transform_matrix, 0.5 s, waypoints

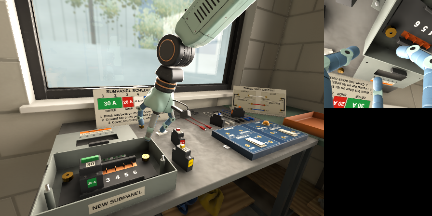R 434 92 116, 30 8 -95, 19 97 14, 67, tips 0 -42 146, 36 21 146, -36 21 146. Base. Camera 59 332 330, 76 -57 -30, -59 -81 5
matrix: -0.935 0.193 0.299 0.434 0.226 0.971 0.080 0.092 -0.275 0.142 -0.951 0.116; gripper: 0.067; thumb: 0.000 -0.042 0.146; index: 0.036 0.021 0.146; middle: -0.036 0.021 0.146
base: 0.000 0.000 0.000

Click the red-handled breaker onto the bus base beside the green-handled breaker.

matrix: -0.968 0.252 0.002 0.450 0.252 0.968 0.004 -0.070 -0.001 0.005 -1.000 0.119; gripper: 0.068; thumb: 0.000 -0.041 0.146; middle: -0.037 0.021 0.146
